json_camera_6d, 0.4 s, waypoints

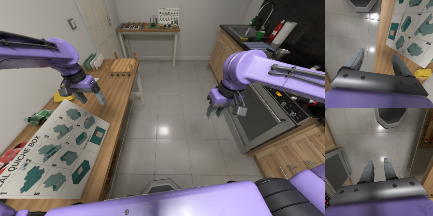R 213 25 447, 0 63 78, -99 9 -7, 30. L -319 -34 501, 0 63 78, -100 -5 4, 80. Base. Camera 693, 0 -63 -78
{"right": {"position": [0.213, 0.025, 0.447], "rotation": [0.120, 0.770, -0.627, -0.993, 0.095, -0.073], "gripper": 0.030}, "left": {"position": [-0.319, -0.034, 0.501], "rotation": [-0.063, 0.776, -0.628, -0.998, -0.047, 0.043], "gripper": 0.080}, "base": [0.000, 0.000, 0.000]}

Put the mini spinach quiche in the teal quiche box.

{"right": {"position": [0.212, 0.025, 0.446], "rotation": [0.120, 0.770, -0.627, -0.993, 0.096, -0.072], "gripper": 0.030}, "left": {"position": [-0.320, -0.033, 0.500], "rotation": [-0.063, 0.776, -0.627, -0.998, -0.045, 0.044], "gripper": 0.080}, "base": [0.108, 0.008, 0.153]}
